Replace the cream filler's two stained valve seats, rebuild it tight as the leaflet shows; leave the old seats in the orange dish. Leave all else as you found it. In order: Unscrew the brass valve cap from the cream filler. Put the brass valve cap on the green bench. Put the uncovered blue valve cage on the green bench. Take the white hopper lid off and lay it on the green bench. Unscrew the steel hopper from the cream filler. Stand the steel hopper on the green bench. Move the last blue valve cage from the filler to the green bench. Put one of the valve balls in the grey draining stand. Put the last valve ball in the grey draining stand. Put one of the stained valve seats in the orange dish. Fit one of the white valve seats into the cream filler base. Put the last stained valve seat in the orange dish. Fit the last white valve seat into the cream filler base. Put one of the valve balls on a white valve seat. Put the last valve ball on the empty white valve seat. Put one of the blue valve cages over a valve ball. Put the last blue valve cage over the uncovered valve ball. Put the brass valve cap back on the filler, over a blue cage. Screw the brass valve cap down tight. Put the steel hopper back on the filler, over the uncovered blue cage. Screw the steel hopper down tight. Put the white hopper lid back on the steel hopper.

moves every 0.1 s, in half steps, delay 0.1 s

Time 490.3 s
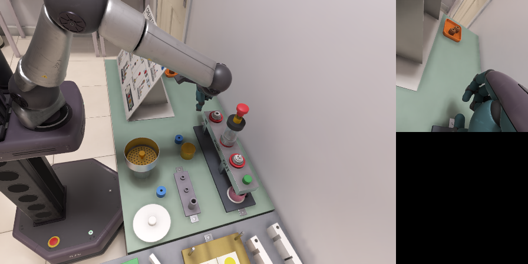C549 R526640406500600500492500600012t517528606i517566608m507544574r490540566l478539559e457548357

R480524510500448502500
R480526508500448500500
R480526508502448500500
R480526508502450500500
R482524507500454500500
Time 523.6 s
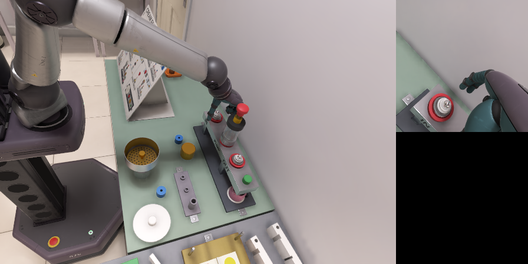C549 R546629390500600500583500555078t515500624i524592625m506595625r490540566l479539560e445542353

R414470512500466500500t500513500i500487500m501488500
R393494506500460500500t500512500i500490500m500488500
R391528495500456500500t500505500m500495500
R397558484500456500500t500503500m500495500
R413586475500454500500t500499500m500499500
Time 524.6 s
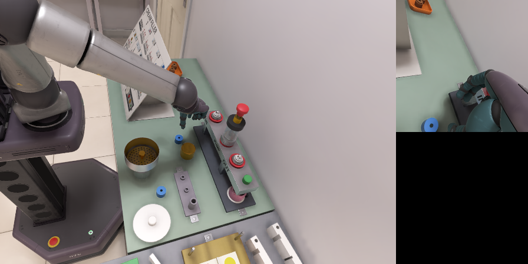C549 R517646385500600500544500590041t515519624i524574625m506576625r490541565l479539559e439548332

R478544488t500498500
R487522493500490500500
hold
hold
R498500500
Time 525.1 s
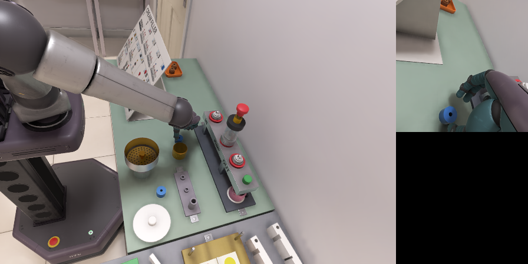C549 R514654382500600500534500594043t515517624i524576625m506576625r490540566l478539560e441551329

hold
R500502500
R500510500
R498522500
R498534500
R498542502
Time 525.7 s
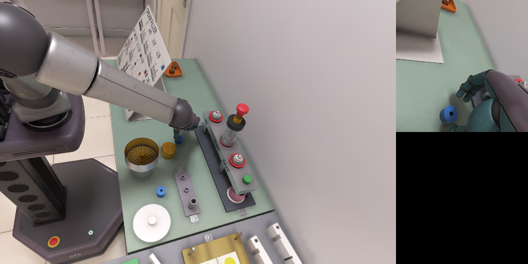C549 R514656382500600500534500594043t515517624i524576625m506576625r490540566l478539560e442553328

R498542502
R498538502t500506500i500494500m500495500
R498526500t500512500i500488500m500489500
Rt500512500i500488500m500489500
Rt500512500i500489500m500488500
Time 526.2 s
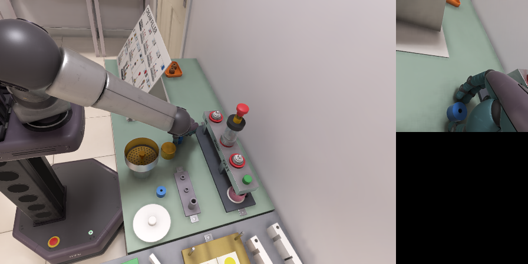C549 R514663382500600500534500594029t515525625i524568625m506569625r490540566l478539560e446556326

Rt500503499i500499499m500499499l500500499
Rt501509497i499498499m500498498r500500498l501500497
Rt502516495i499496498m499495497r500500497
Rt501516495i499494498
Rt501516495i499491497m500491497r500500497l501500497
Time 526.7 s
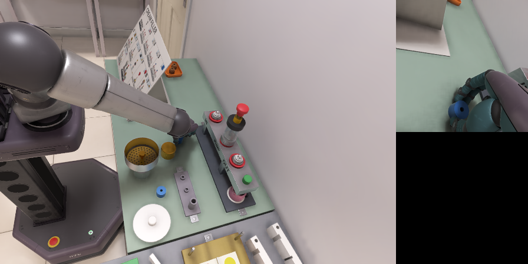C549 R514664382500600500534500594023t516529624i524565625m506567625r491540564l479539557e446556326

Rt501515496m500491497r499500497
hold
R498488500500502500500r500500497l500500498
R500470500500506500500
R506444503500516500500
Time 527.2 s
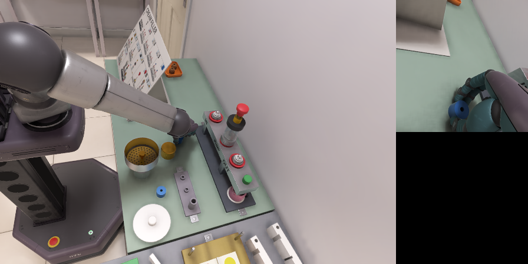C549 R514663382500600500534500594022t515528624i524564625m506566625r490540560l479539554e445556326

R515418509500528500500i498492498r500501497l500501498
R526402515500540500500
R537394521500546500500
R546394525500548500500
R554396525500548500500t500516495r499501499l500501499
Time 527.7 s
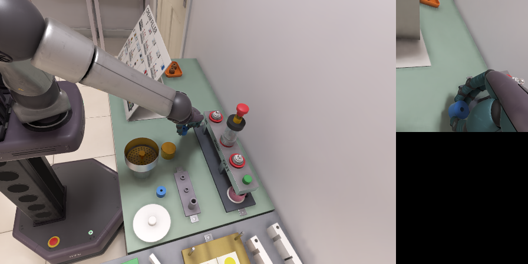C549 R518647385500600500553500585022t515528624i523565625m506566625r491541557l479540552e437544338

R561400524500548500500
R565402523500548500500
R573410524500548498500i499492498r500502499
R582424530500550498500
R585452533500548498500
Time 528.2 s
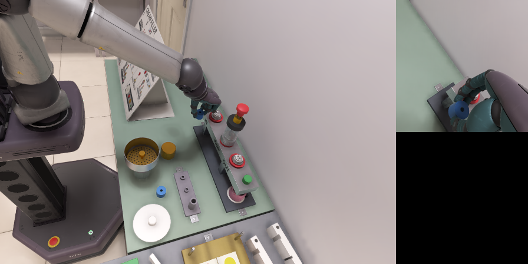C549 R530629389499600500577501564022t515528624i524565625m506566625r490543556l478541551e435538353

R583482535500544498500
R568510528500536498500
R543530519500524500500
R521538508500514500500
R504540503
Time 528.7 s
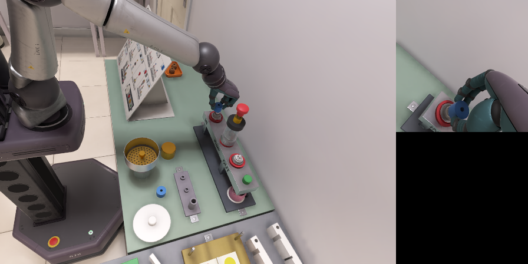C549 R544628395499600500590500543022t515528624i524565625m506566625r490543556l478541551e443539361

R500532500t500508498i499496499m500496499
Rt499500500i500499500m500499500
Rt500498500i500502500m500502500
Rt500496500i500504500m500504500
Rt501491500i500511500m500510500r500499502l500499501
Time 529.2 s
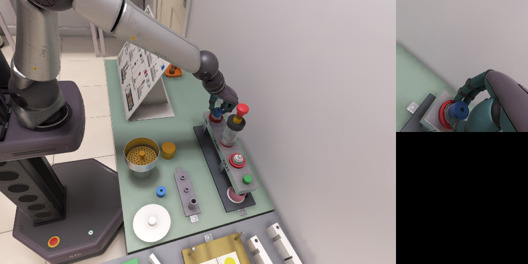C549 R544633395500600500591500541026t514526624i524566625m506567625r490543556l478541551e445540361

Rt501491500i500510500m500510500r500496503l501497503
Rt500494500m500506500r500499505l500498505
Rt500498500i500502500m500501500r500499504
Rr500500507l500500503
R498488500r500499505l500501503
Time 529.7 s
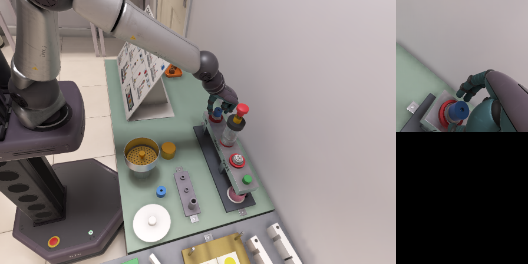C549 R544633395500600500591500541044t515517624i524576625m506577625r490541561l478539556e445540361

R498470500
R491452496r500500502l501500502
R480438490
R456446475l501500501
R428464453500498500500l500500501
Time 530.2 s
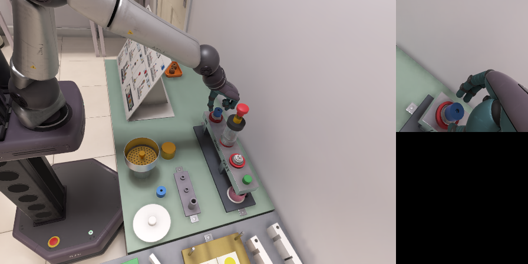C549 R543626394500600500591500541044t515517624i524576625m506576625r490540566l479539559e439538361

R410490429
R407514404500498500500
R416532388500498500500
R428544378500498500500
R439552372500496500500
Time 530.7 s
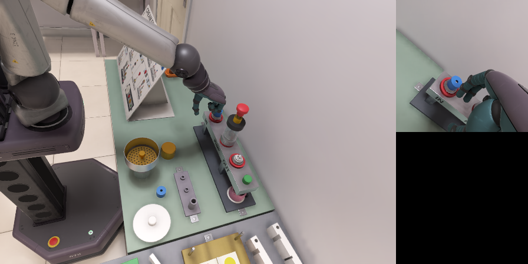C549 R528626379500600500591500542044t515517624i524576625m506576625r490540566l479539559e425534359

R448556368
R453560366e489516433
R457560365500498500500
R455562367
R452564368500498500500
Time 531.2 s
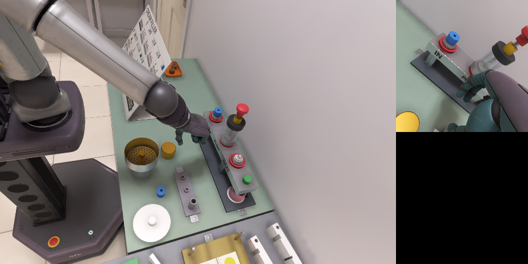C549 R518637354500600500590500544043t515517624i524576625m506576625r490540566l479539559e422537347

R447566376500498500500
R439570386
R436566408498498500500
R439558435
R453542460
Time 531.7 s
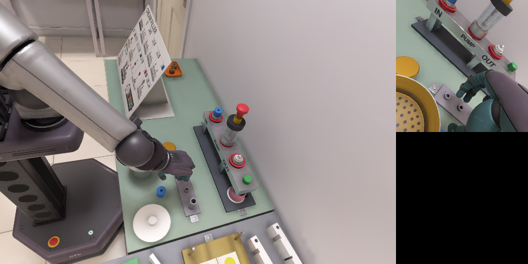C549 R508650332500600500589500545043t515517624i524576625m506576625r490540566l479539559e419542332

R469524482
hold
hold
hold
hold
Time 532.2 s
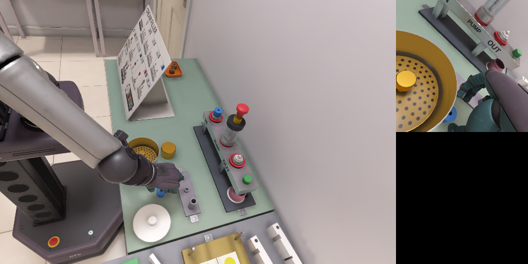C549 R503654328500600500589500545043t515517624i524576625m506576625r490540566l479539559e417543330

hold
hold
R500500502
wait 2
R500512502
R499524504
R499536504
R500542502
R500542502500498500500
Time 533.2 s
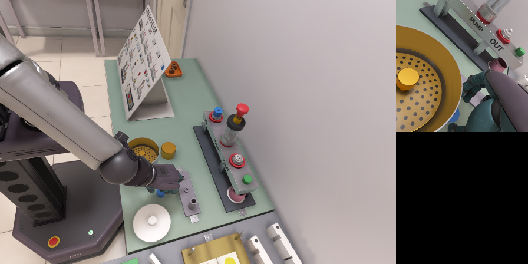C549 R503658329500600500589500545043t515517624i524576625m506576625r490540566l479539559e418546327

R498538502t500506500i500494500m500494500
R498526502t500512500i500488500m500488500
Ri500488500m500488500
Rt500511500i500489500m500489500
Rt500498500i500495500m501500500
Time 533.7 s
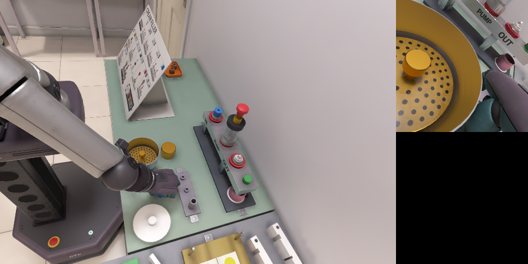C549 R503663329500600500589500546024t515526625i524565626m506566626r490540566l479539559e420548323

Rt500503499i500499499m500498499
R500502500t501511496i499497498m500495497r500500498l500500498
Rt502518495i499495498m499493497r500500497l501500497
Rt501513497i499495499m500494498
R500496500r500500497l501501497
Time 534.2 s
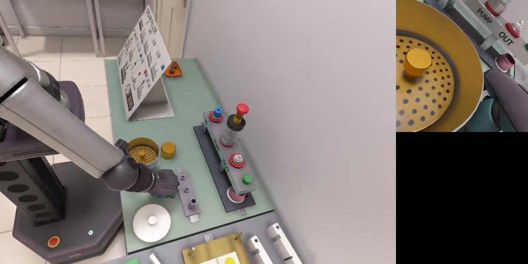C549 R503664329500600500589500546022t516527624i524564625m506566625r490540564l479539557e420549323

R502480500r500500497
R510460502500498500500l500500498
R536438505500496500500r500500497l500500498
R563422510500494500500
R588414517500494500500r500500497l500501498
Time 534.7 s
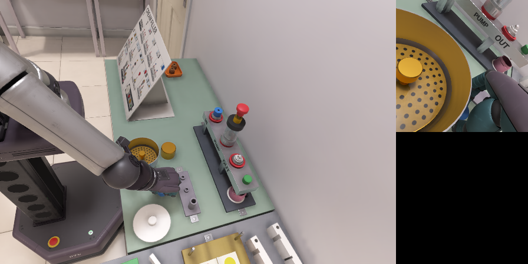C549 R506658329500600500588500547023t515527624i524564625m506566625r490540560l479540554e421546328

R602410522500492500500
R606412529500492500500
R609412538500492500500r500501498l500501498
R607414545500492500500
R606416551500492500500
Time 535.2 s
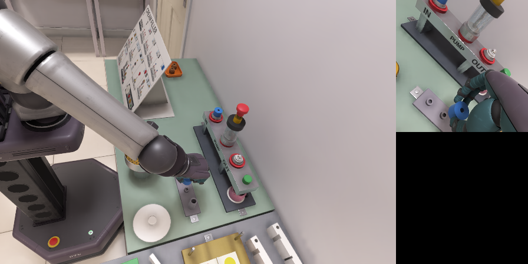C549 R525641334500600500586500551023t515527624i524564625m506566625r491541557l478541551e431544334

R608420554500492500500r499502499
R610426554500492500500
R614434555500492498500
R614448553500492498500
R599472546
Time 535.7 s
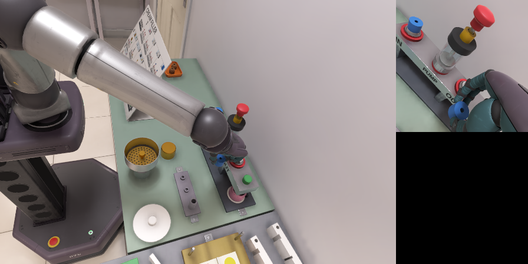C549 R547627343500600500583500556023t515527624i524564625m506566625r490542556l478542551e445548338

R578500538500496500500
R548524524500496500500i499494498m499493497
R526538513i499495498
R509542504
R502538502t500509498i499496499m500495499
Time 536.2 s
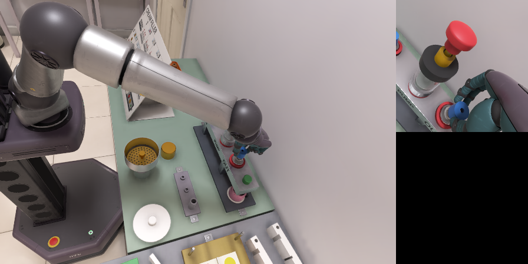C549 R559629349499600500581500558022t515527624i524563625m506565625r490542556l478542551e455554338

R498526502t500503500i500499500m500499500
Rt500499500i500501500m500501500
Rt500497500i500503500m500503500
Rt500495500i500505500m500505500
Rt500490500i500512500m500510500r500500503l500499504
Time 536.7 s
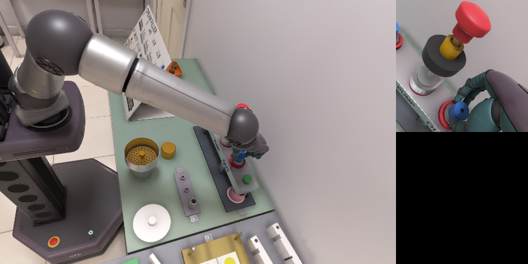C549 R560633349500600500581500559027t515525624i524566625m506568625r490542556l478542551e455555337

Rt500493500i500510500r500499504l500499503
Rt500496500m501505500r500498507l501498506
Rr500499504l500500503
Rr500501504l500500503
Rr500500502l500500502
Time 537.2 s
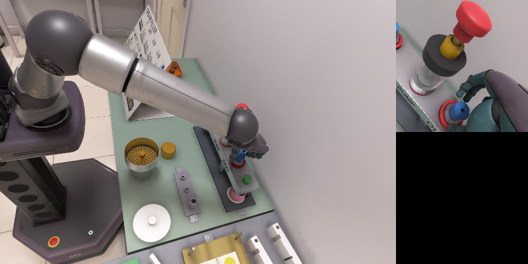C549 R560633349500600500581500559044t515517625i524576625m506576625r490541562l478540556e455555337

Rr500500502
hold
Rr500500501l501500501
Rr500499501
hold
Rr500499501l500499501
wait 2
R498480500
R496460499t500494500i500506500m500506500
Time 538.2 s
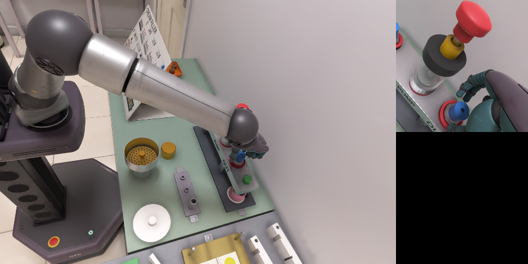C549 R560633349500600500581500559044t515517625i524576625m507576625r490540566l478539560e455555337

R489442496500496500500t500488500i500512500m500512500
R473434491500492500500
R443448477500486500500
R413468467500482500500
R388500470500478500500
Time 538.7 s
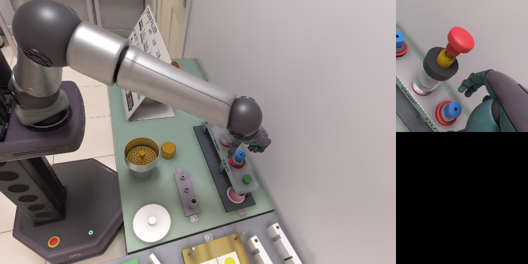C549 R553623346500600500578500563068t515506625i524588625m507588625r490540566l478539560e449551337

R376528486500476500500
R383556514500474500500
R396576541500474500500
R412588566500474500500
R425592583500474500500
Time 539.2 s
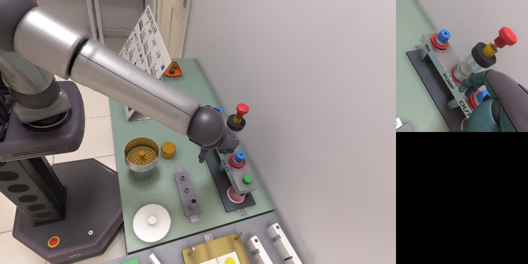C549 R533633349500600500566500575068t515505625i524588625m507588625r490540566l478539560e437546335

R439588594500474500500
R450582598500474500500
R464566589500478500500
R474550570500484500500
R483530546
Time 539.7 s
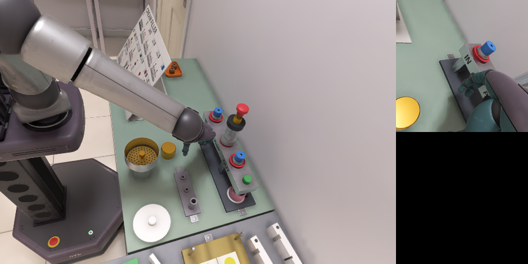C549 R524648366500600500554500584068t515505625i524588625m507588625r490540566l478539560e439547334

hold
R496504509500498500500
hold
hold
hold
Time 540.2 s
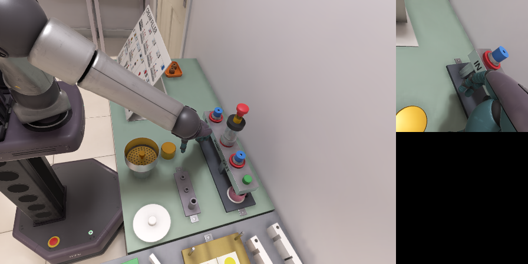C549 R523650369500600500552500585068t515505625i524588625m507588625r490540566l478539560e440548334

R486500499500488500500
R472500497500474500500
R460498496500462500500
R452498495500456500500
R450498494502454500500
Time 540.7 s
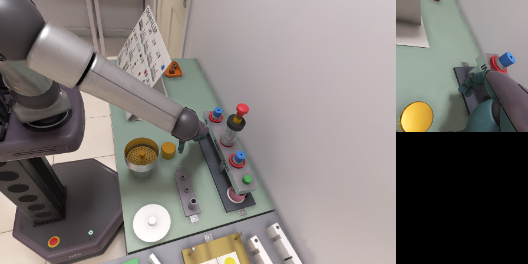C549 R518650368500600499538500592068t515505625i524588625m507588625r490540566l478539560e439548332

R450498494502452500500
R450500494500452500500
R450498494500452500500
R452500495500454500500
R456500496500460502500
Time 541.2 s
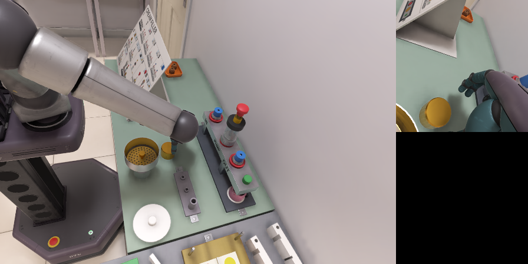C549 R509650367501600500508500600068t515505625i524588625m507588625r490540566l478539560e437550329

R468500496500470502500
hold
hold
R496498501500498500500
R498498502
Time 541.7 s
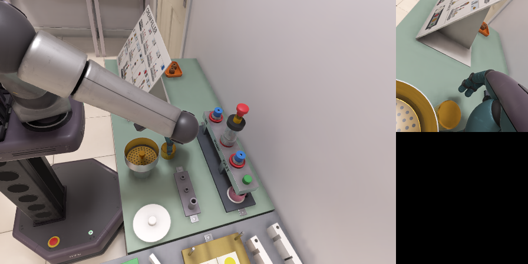C549 R505650367500600500495500600068t515505625i524588625m507588625r490540566l478539560e438551328

hold
R498500500
R498512500
R498526502
R498538502
R500546502
